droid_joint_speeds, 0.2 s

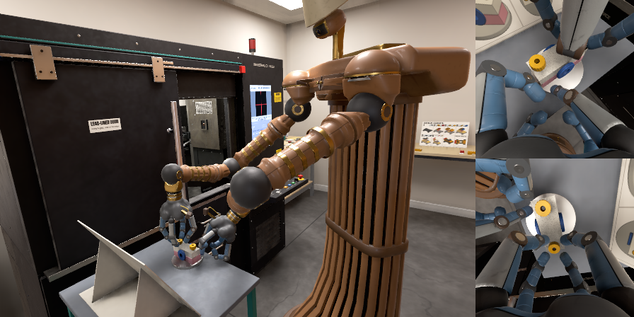R joints 26 48 -68 89 45 -105 67, 705 -78 943, 1 -1 -100, 94 -33 1, 38, tips 0 -28 179, 29 0 179, 0 29 178, -28 0 179. L joints 15 71 -125 111 15 -86 -105, 614 -41 887, 71 1 -70, 51 -70 51, 15, tips 0 0 179, 34 0 132, 0 -34 132, -34 0 132. Torso joints 460. Base. Camera 665 937 1492, -22 -95 -22, -97 23 -5

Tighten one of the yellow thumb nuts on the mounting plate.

[0.08, 0.20, -0.29, -0.03, 0.27, 0.17, -1.25, 0.81, 0.000, 0.000, 0.000, 0.000, 0.000, 0.000, 0.000, 0.000, 0.000, 0.000, 0.000, 0.000, 0.00, 0.00, 0.00, 0.00, 0.00, 0.00, 0.00, 0.93, 0.000, 0.000, 0.000, 0.000, 0.000, 0.000, 0.000, 0.000, 0.000, 0.000, 0.000, 0.000, -0.003, 0.000, 0.000, 0.00]
